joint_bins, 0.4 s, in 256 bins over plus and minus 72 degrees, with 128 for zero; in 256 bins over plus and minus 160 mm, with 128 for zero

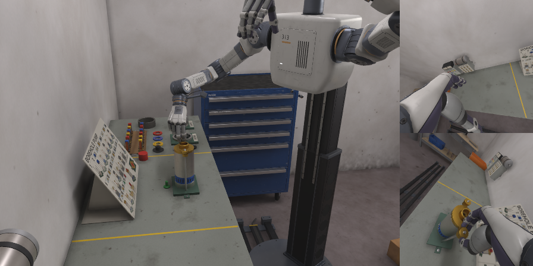R joints -6 55 -8 110 71 -57 -31, 432 -314 1006, 0 0 -100, 68 73 0, 20, tips 14 29 124, 24 65 125, 6 63 125, -10 40 62, -21 39 56. L joints 117 45 -76 101 85 -98 55, 531 190 1496, 0 0 -100, -100 0 0, 96, tips 15 12 123, 21 -106 124, 4 -106 125, -13 -107 122, -28 -104 102. Torso joints 914. Base. Camera 1175 795 1589, -56 -74 -39, -80 61 -1

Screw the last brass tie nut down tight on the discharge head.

120 91 139 147 47 102 210 12 129 132 126 127 126 128 128 125 127 128 129 125 128 129 126 128 128 128 128 128 128 128 255 128 128 128 128 128 128 128 128 128 128 128 128 128 128 128 129 128 128 128
